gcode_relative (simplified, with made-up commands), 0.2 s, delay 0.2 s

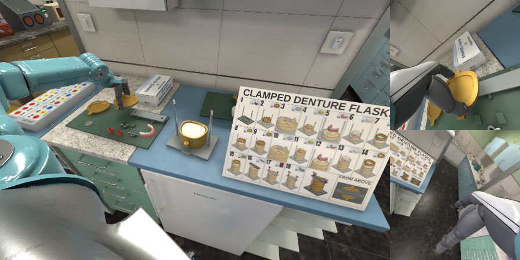R 251 -467 434, 0 0 -100, 100 1 0, 96, tips 15 -12 123, 21 106 124, 4 106 125. L 390 697 95, 0 0 -100, -73 -68 0, 86, tips 16 1 124, 23 -98 125, 6 -102 125. Base. Head 40 44. Camera 110 54 523, 55 46 -70, 64 -77 0

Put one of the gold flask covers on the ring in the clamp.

T2 G91 G1 X22.6 Y-42.3 Z3.2 A0.0 B0.0 C0.0 S70.8
